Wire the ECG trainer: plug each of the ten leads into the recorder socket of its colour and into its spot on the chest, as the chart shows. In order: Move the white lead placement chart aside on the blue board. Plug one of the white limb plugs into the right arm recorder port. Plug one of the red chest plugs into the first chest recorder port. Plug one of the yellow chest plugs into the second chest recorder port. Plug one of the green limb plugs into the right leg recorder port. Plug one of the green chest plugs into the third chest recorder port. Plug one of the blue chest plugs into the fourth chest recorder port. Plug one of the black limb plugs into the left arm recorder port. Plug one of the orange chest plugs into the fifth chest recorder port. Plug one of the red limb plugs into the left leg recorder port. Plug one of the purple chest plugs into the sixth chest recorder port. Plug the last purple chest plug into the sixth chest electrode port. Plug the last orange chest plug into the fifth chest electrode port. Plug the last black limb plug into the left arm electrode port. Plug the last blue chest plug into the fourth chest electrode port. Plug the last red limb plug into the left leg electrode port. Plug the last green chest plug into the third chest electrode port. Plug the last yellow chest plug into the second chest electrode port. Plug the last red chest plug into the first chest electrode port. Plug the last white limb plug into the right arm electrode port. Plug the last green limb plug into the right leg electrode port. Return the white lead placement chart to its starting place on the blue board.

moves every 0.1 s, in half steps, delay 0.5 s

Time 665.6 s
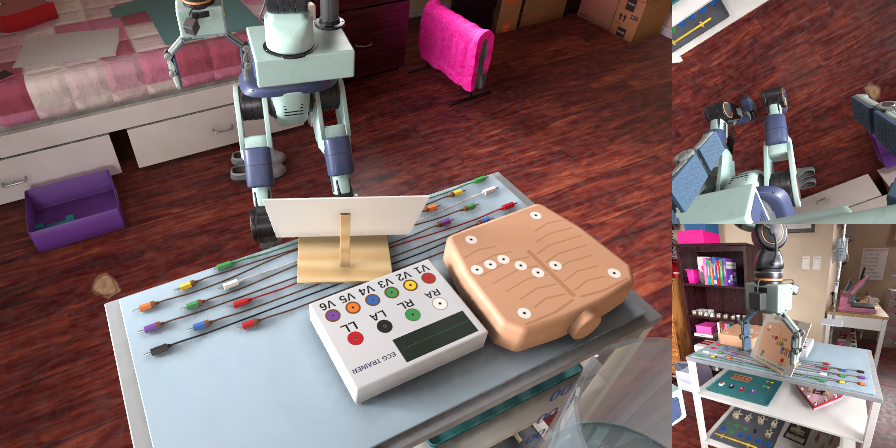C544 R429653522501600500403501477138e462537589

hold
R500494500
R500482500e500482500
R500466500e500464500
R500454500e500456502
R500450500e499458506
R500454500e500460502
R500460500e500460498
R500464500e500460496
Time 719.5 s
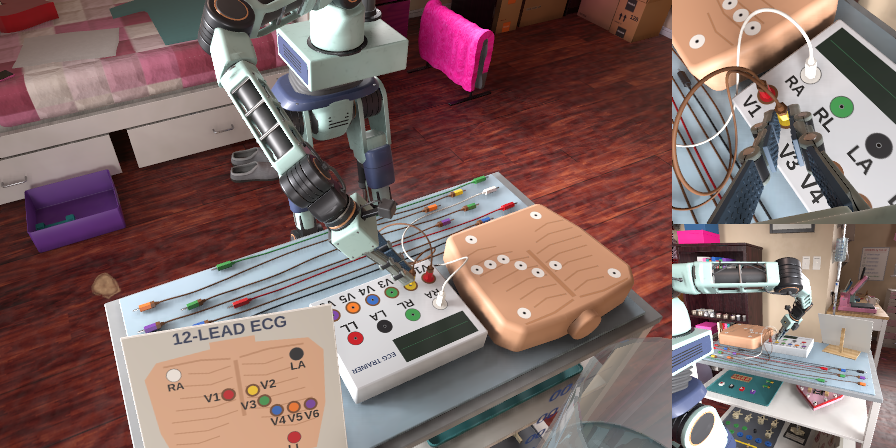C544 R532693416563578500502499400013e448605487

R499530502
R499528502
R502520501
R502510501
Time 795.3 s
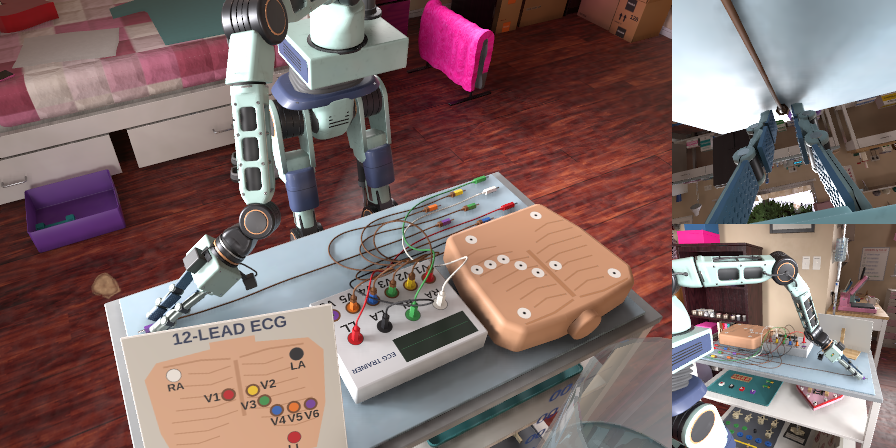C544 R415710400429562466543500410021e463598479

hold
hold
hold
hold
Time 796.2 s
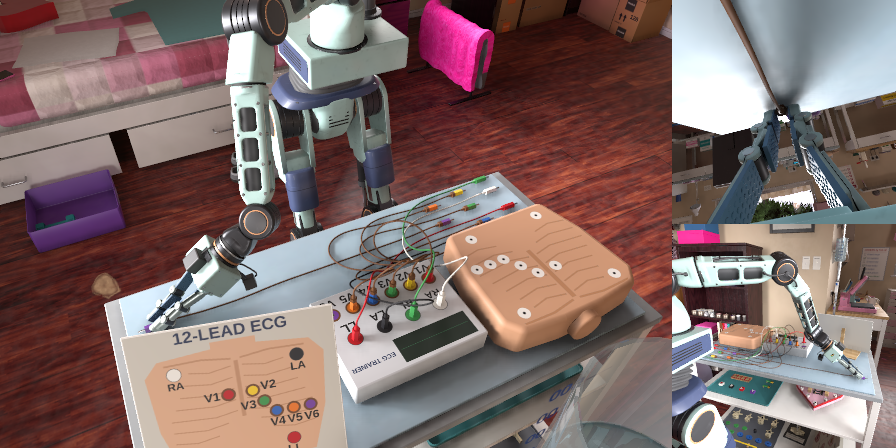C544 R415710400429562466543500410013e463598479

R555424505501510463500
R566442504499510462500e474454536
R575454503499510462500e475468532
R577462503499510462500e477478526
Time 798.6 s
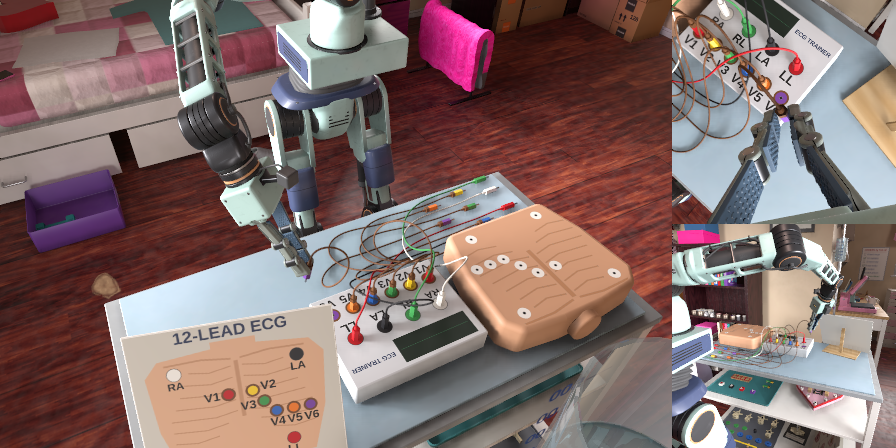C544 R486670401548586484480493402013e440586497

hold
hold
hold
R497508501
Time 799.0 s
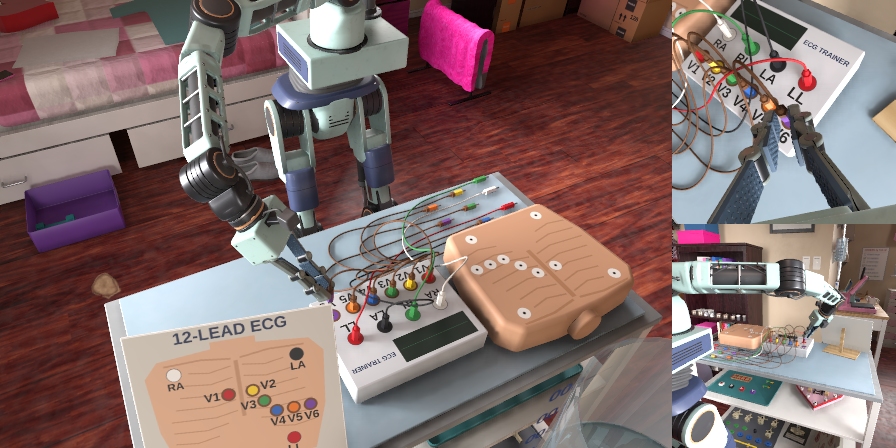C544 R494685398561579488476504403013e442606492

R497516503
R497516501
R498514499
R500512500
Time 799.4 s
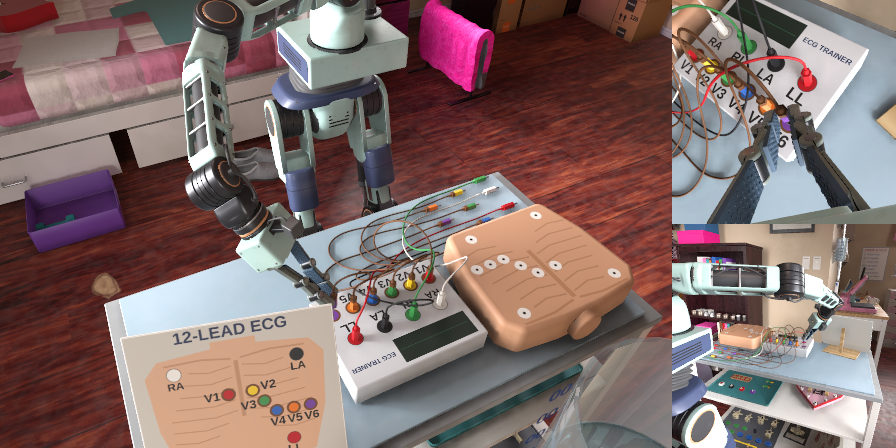C544 R495687398560579488476504403013e443608491

R500510500
R500510500
R500510500
R500508500500500500500
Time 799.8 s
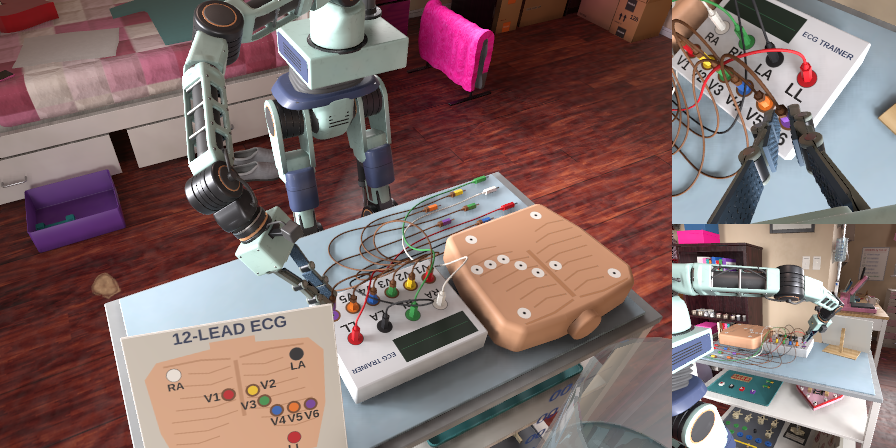C544 R495690398561579488476504403013e443609491

hold
hold
R500512500
R500520500
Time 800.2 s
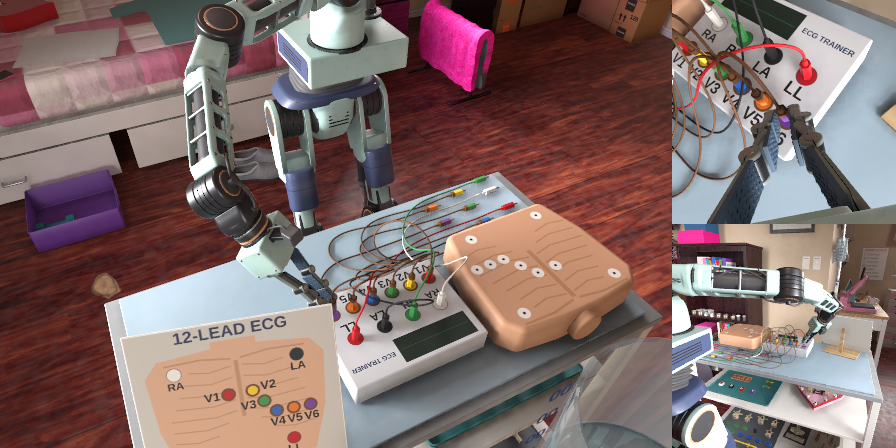C544 R495692398561579488476504403013e443611490

R500526500
R499528502
R500530500
R497528501
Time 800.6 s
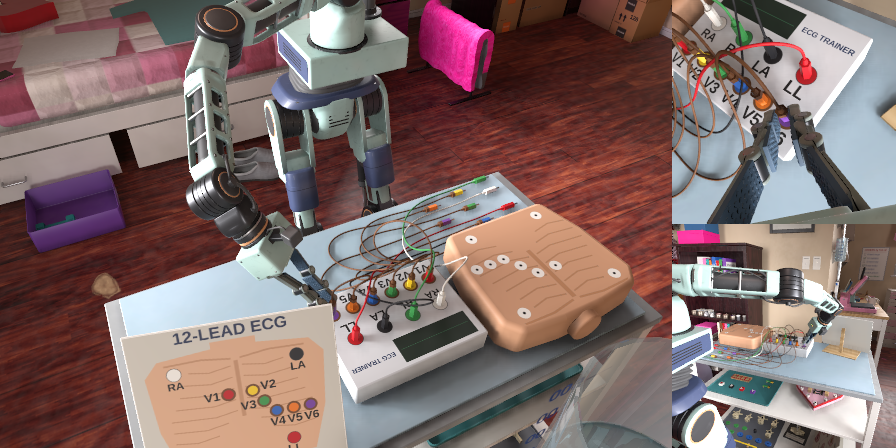C544 R495692398561578488476504403013e443612490

hold
hold
R500518500
R500510500
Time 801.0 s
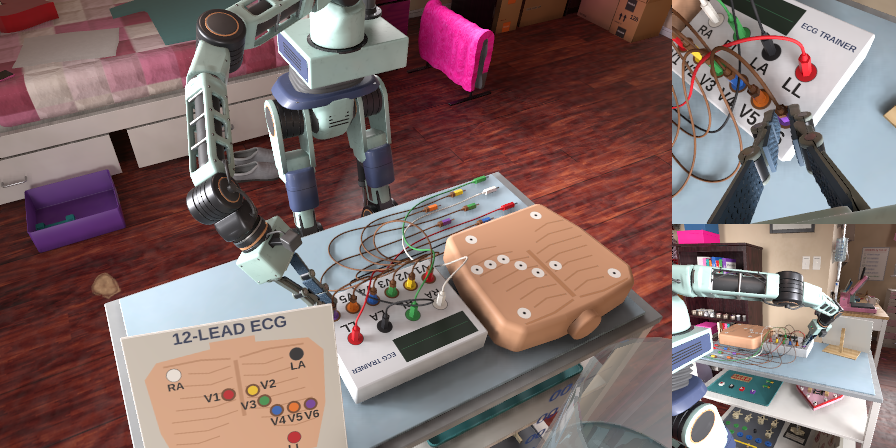C544 R495695398562577487476503403013e443614490

R502502501
R502496501
hold
hold
R500496500500500500510
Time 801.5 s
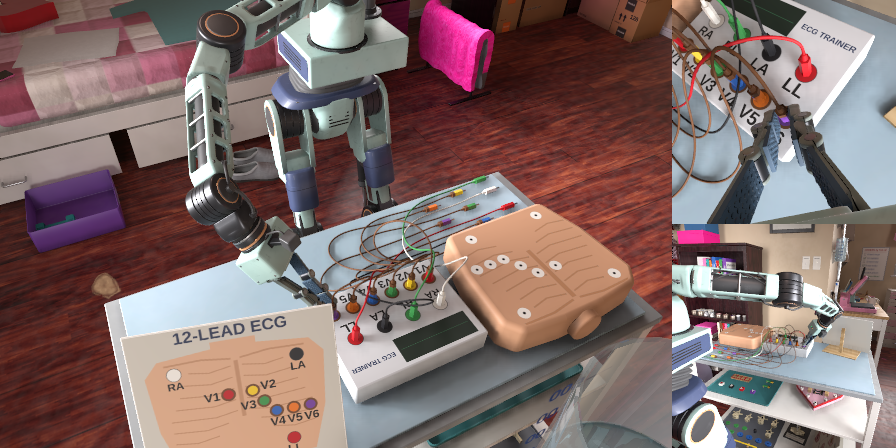C544 R495695398562577487476503403013e443614490

R500496500500500500508
hold
hold
hold
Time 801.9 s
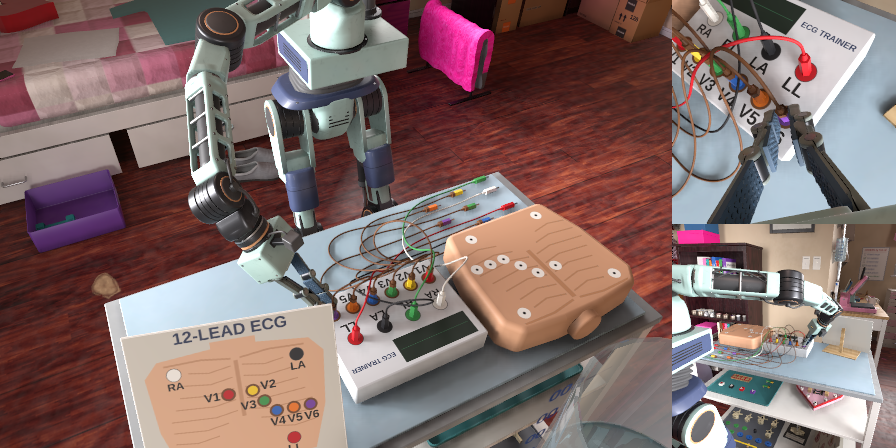C544 R495695398561579488476504403013e443613490

hold
hold
hold
hold
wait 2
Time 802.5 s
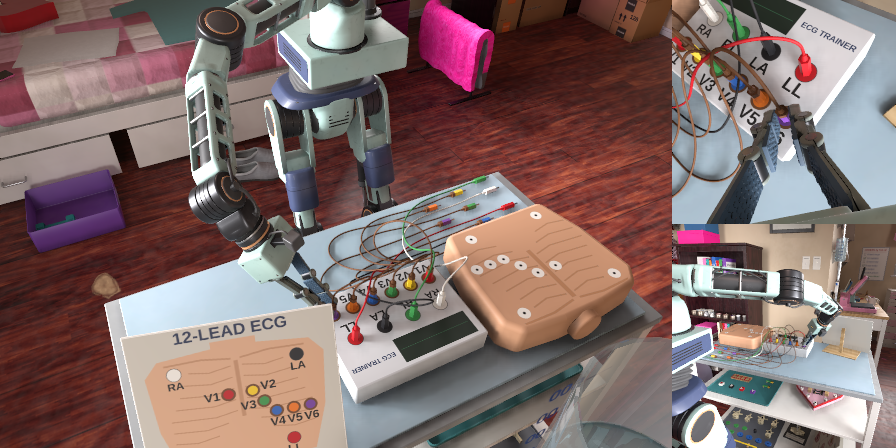C544 R495694398560579488476503403017e443612490

hold
R491474501
R482444505
R476418511493496502500
R478412516487494507500
R490430520479490512500
R502458521472486516500
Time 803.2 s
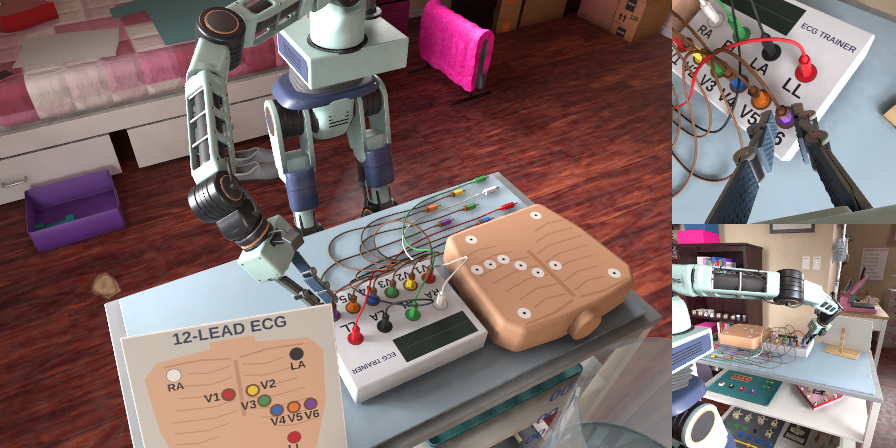C544 R495694398561579488476503403021e443612490

R512482523469484518500
R514490521469486518500
R517494520469484518500
R516494522471484518500
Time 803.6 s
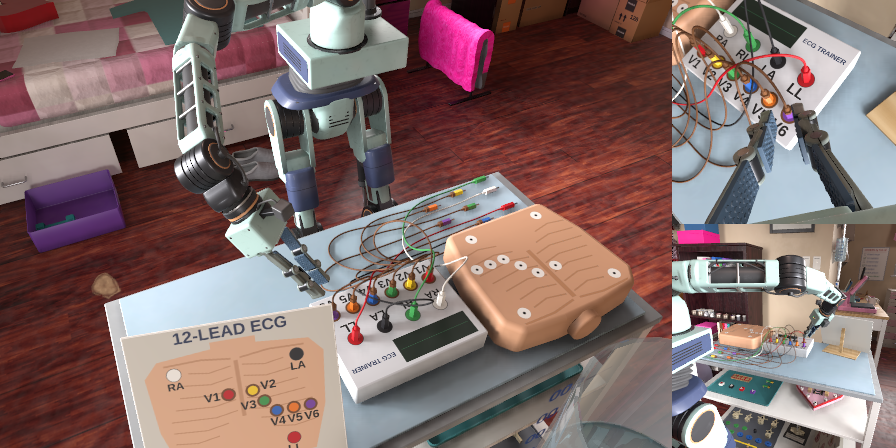C544 R491679400559579485478498403021e438602495

R518494522472482516500
R518496522474478517500
R518498522476476517500
R520496523478476518500
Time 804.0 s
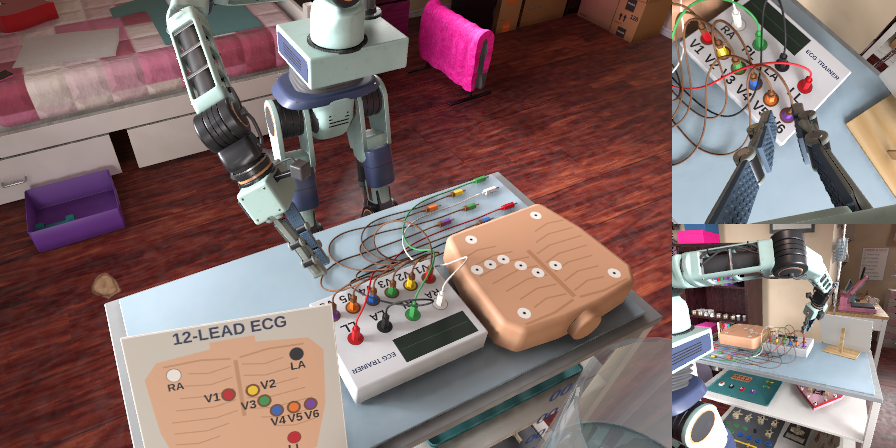C544 R492673405550582472489474404021e431590505

R520496523478476518500
R517498524478476518500
R519498525478474518500
R519498525480472517500e508474509
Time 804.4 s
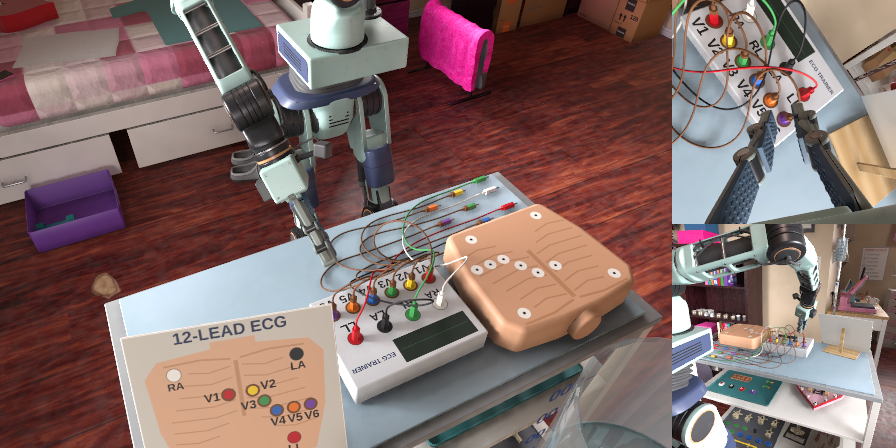C544 R496672410544581461507454412021e429582510

R522498524481472515500e506480508
R519500525479472514500e510476507
R523500526479470514500e513474504
R523500526479470514500e514476502
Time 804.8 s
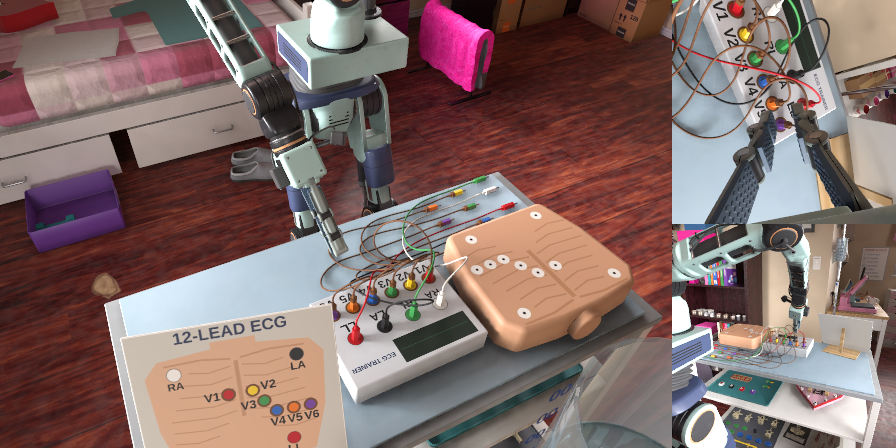C544 R500671415541579454529441425021e431574513

R523500526479470512500e498494508
R525502527480470510500
R525502527481470509500
R525504527481468509500
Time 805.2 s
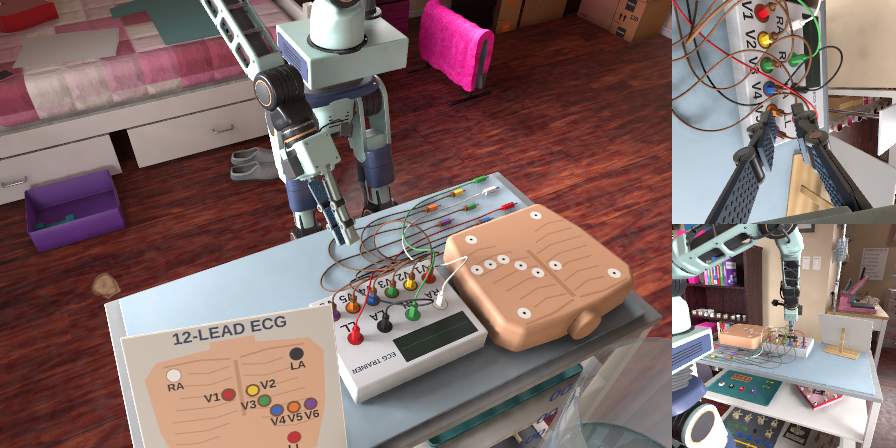C544 R504671420542576450551435443021e433568515

R524506529481468509500
R524506529481468507500
R524506529480468504500
R525506527480466504500
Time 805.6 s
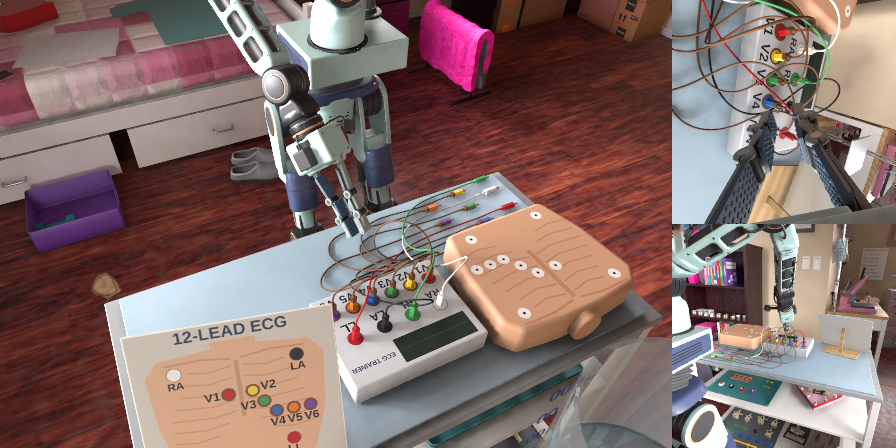C544 R509671426546572448567434467021e432567516

R525508527480466504500
R525508527480468504500
R523508526480468502500
R523508526482466503500
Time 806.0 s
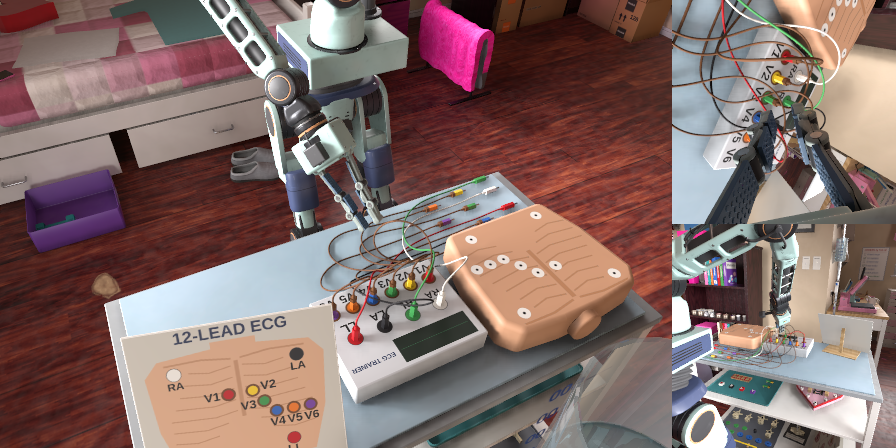C544 R514672432554567450576435494021e429571518

R524510524482466503500
R524510524480468502500
R522510524480468502500
R522510524482466503500
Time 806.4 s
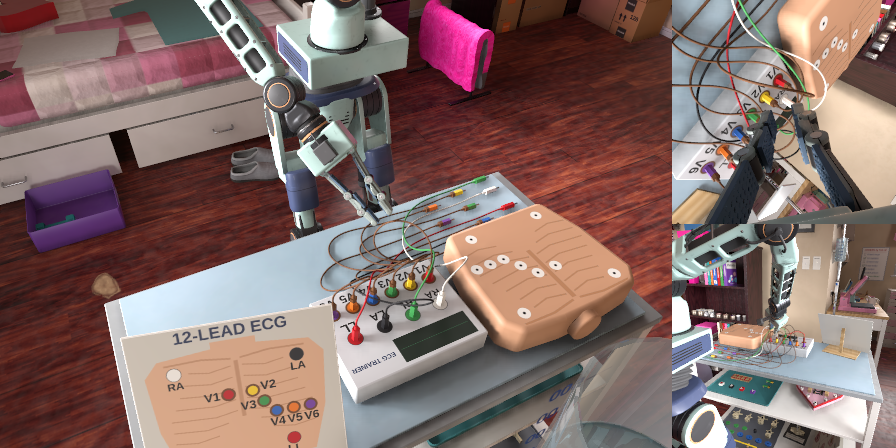C544 R520673438564562454576439524021e428573518

R522512522482466503500
R521512521482466503500
R519512521482466503500
R519510519482466503500
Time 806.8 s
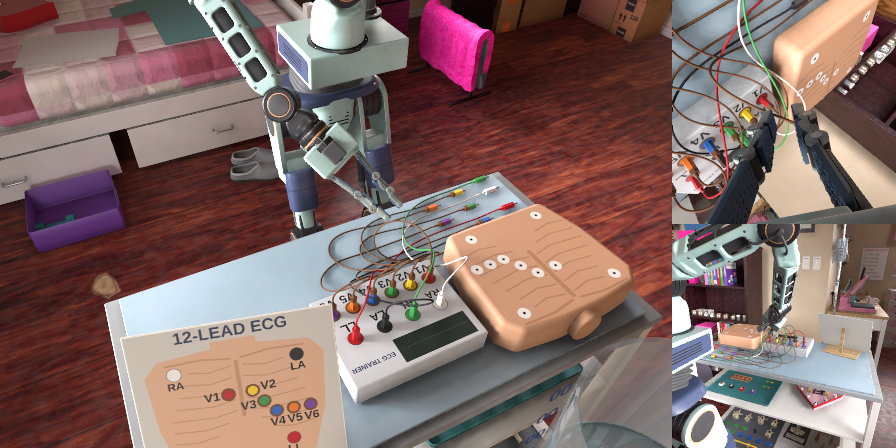C544 R525675444574557463567446550021e430574515

R519512521482466503500
R519512519482466503500
R517512518482466503500
R519512519484466503500
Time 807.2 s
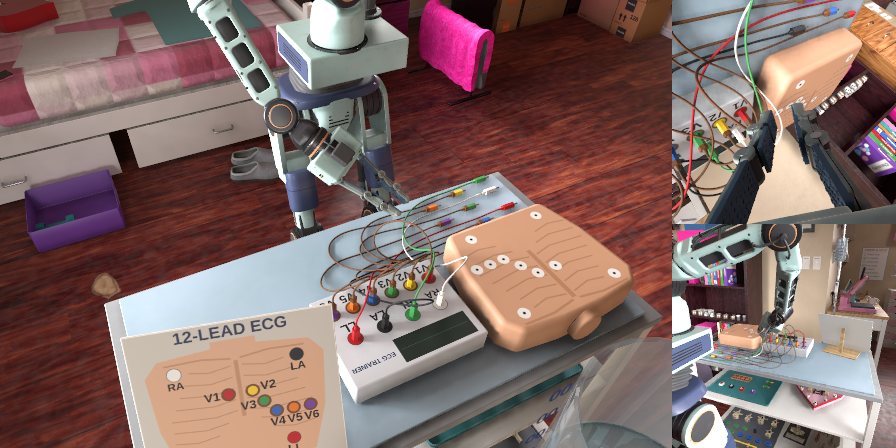C544 R530677449581553475552455573021e433575510

R517514518484466503500e520508475
R516514516484466503500
R516512516484464503500
R516512516486464504500
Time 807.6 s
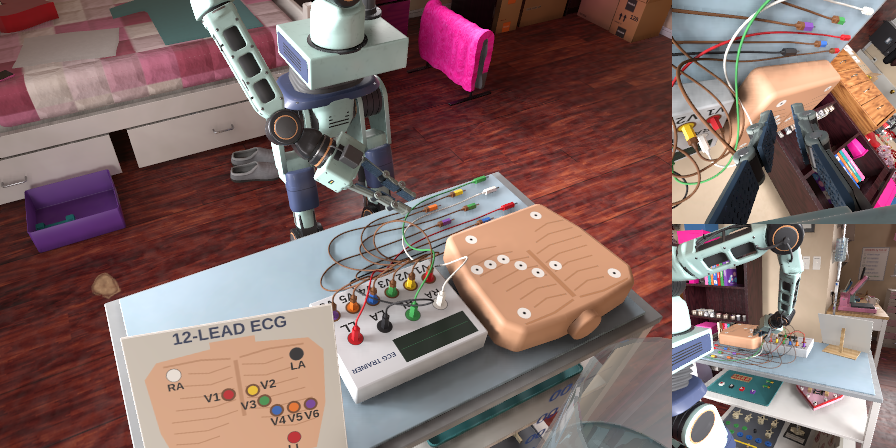C544 R534680453584553489532467589021e437576504

R514512515486466504500
R512514514486466504500
R514514515484464503500
R517520514486464504500
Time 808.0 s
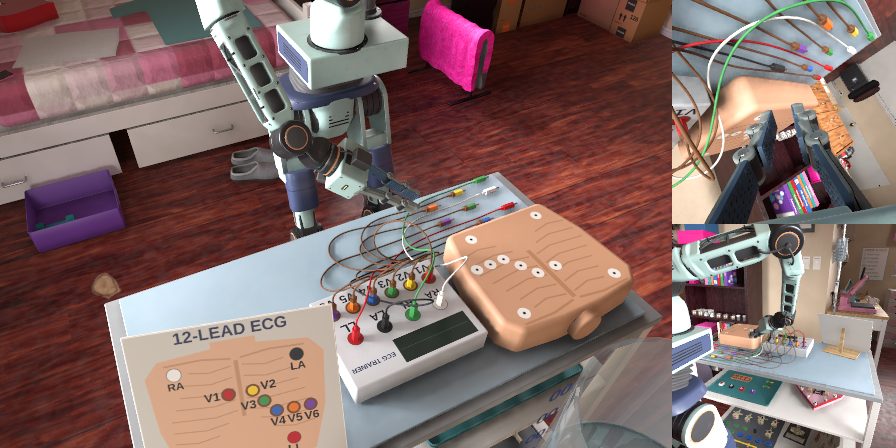C544 R537683457584554504508480598021e442578498

R520542515489468503500
R524564516489474503500e529546467
R521568513493486502500
R514556509
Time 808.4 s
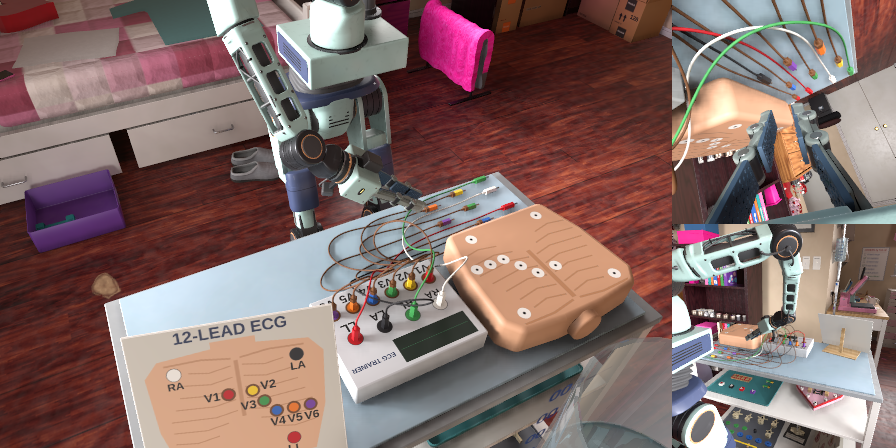C544 R540685460580557520482491598021e449579492

R507532504
hold
hold
R500500500500500500500
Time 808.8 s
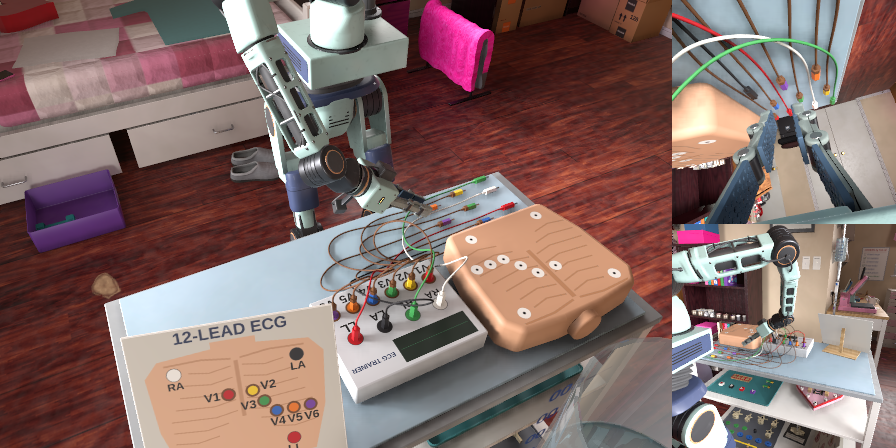C544 R545694464572561533459499591021e457585485

hold
R504502501
R518506508
R537510516500498500500
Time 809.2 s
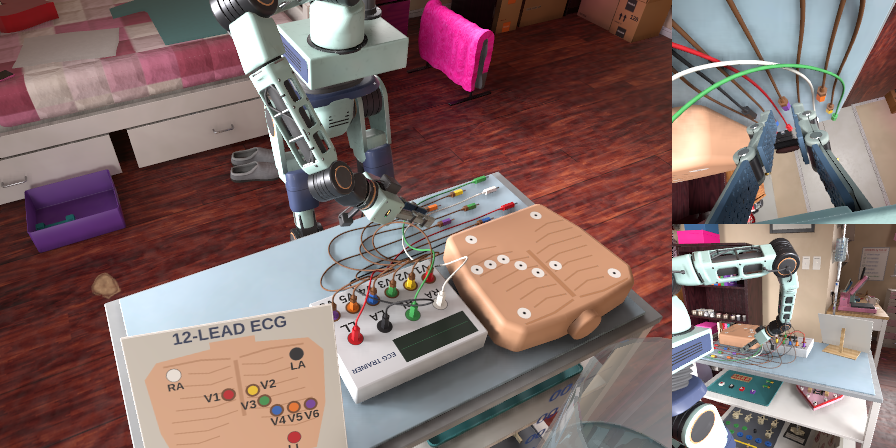C544 R547702465571562533458500591021e459591482

R552518523500496500500
R555528526
R540532519500498500500
R520530510
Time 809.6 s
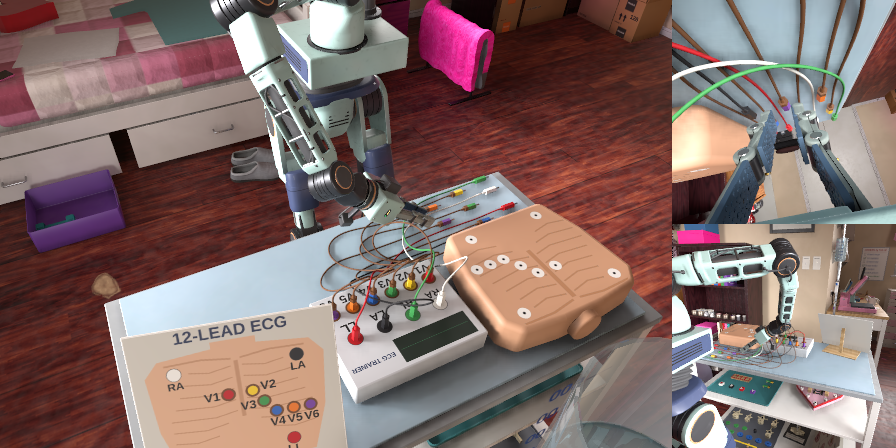C544 R547702465571562533458500591021e459591482

R506520502
hold
hold
hold
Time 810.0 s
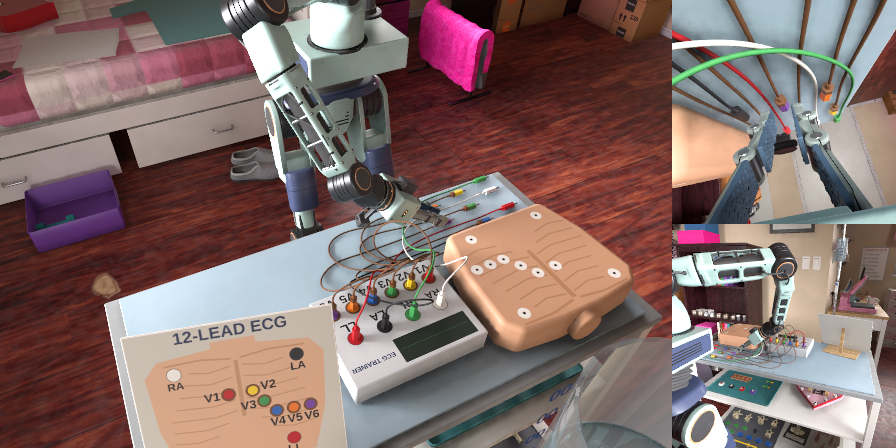C544 R557706469571562535456500590021e464594479

R499508502501500503479
hold
hold
hold
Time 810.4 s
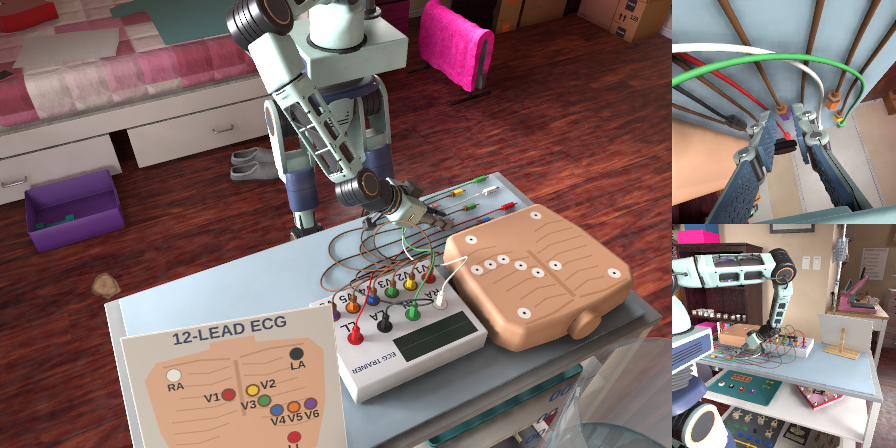C544 R559709470571561535456500590021e466597478

hold
hold
hold
hold
